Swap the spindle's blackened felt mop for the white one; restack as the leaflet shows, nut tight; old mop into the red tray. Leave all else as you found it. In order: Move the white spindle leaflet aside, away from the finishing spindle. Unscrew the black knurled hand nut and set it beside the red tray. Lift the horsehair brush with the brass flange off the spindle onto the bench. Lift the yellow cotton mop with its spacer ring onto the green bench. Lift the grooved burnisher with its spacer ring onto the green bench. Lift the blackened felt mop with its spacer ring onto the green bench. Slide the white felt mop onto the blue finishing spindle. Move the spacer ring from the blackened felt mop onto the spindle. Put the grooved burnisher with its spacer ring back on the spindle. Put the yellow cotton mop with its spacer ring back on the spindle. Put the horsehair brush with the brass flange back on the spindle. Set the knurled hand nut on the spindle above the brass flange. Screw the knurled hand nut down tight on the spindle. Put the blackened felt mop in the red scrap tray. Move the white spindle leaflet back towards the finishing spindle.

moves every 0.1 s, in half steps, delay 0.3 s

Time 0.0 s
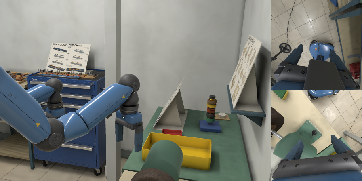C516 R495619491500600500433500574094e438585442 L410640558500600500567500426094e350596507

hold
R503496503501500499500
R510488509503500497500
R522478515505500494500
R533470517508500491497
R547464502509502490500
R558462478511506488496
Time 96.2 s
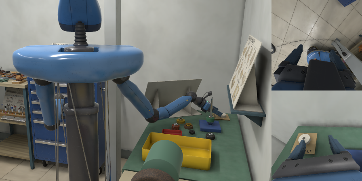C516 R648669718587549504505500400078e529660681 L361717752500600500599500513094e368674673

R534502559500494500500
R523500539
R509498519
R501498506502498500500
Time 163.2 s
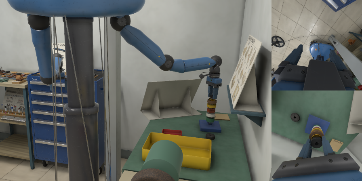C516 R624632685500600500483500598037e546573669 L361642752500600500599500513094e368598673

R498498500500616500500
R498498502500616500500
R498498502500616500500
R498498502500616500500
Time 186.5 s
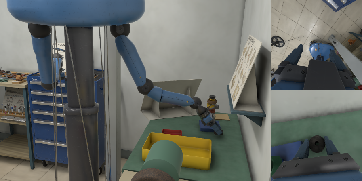C516 R629672650566573484477500403052e511608657 L361642752500600500599500513094e368607676

R433496491498538500500
R433496491498536500500
R431496490500536500500
R430496492500536500500
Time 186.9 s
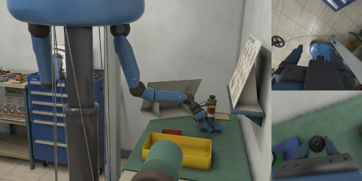C516 R616670649561573470455500411052e502611658 L361642752500600500599500513094e368607676

R430496492500536500500
R430496492500536500500
R428496492500538502500
R430496492500538502500
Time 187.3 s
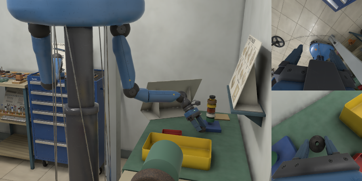C516 R599669647549573452430500429052e492613658 L361642752500600500599500513094e368607676

R430498494500536502500
R428496494500536500500
R428496494500536500500
R430496494500536502500
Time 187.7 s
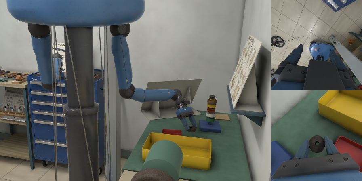C516 R583668645534573440413500451052e487614658 L361642752500600500599500513094e368607676

R432496497502536502500
R436498497502532500500
R452498497500524500500
R470498498500516502500
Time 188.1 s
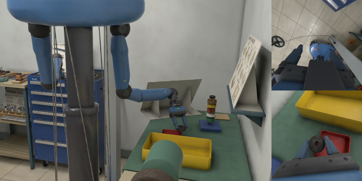C516 R567667644516573433403500477052e482614657 L361642752500600500599500513094e368607676

R488498498
R498500500500502500500
R500500500
hold
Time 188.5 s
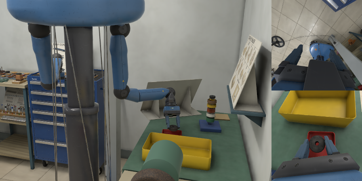C516 R558667644505573432400500493052e481614656 L361642752500600500599500513094e368607676

R500500498
R499506494
R500514488500498500500
R500528484
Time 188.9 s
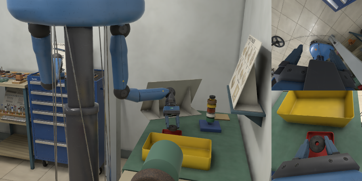C516 R558667643505573432400500493052e481614656 L361642752500600500599500513094e368607676

R498538482500498500500
R500542488
R501540496
R500528500
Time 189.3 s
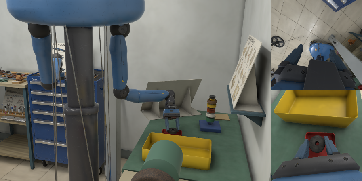C516 R558673640505573432400500492052e480614656 L361642752500600500599500513094e368607676

R500514500500500500511
R500506500
hold
hold
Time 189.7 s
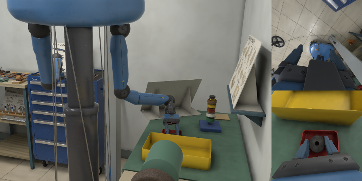C516 R558679640505573432400500492052e481614656 L361642752500600500599500513094e368607676

hold
hold
R500486500
R500470502
R503448506497502504500
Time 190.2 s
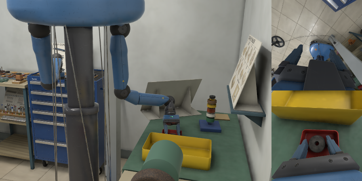C516 R558679640506573432400500492063e481614656 L361642752500600500599500513094e368607676

R508428515493504505497
R519422535493508491500
R525426554496512473500
R530434573505512448500
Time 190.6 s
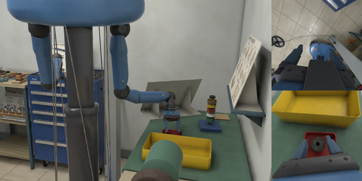C516 R559668641503571430400498493063e482614657 L361642751500600500599500513094e368607676

R532444587516510429500
R532448593527510423500
R533446595539510425497
R533448597552510430500
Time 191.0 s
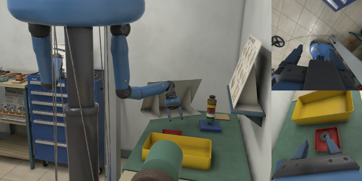C516 R565654657523569432406533502060e482614657 L361642752500600500599500513094e368607676

R533448601561508438500
R531448601570508447500
R528448603576508458500
R526448605581508469500
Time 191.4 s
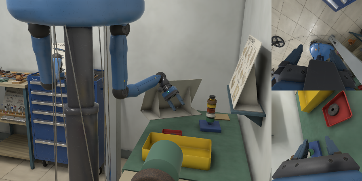C516 R572642679556569454436571529057e478614655 L361642752500600500599500513094e368607676

R526448605584508479496
R524448604588508492500
R522446606588508504495
R520446606586508518500
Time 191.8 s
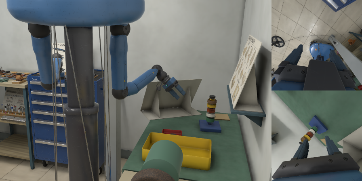C516 R578630701572569491457554572057e479614656 L361642752500600500599500513094e368607676

R518448603583508528500
R517448599576508537500
R514452591565506543500
R509464568547504537500
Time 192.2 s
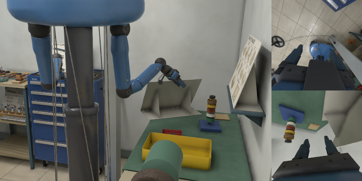C516 R582619724565569532461494592052e487614662 L361642752500600500599500513094e368607676

R506478541529502526500
R503488519514500514500
hold
R500498500
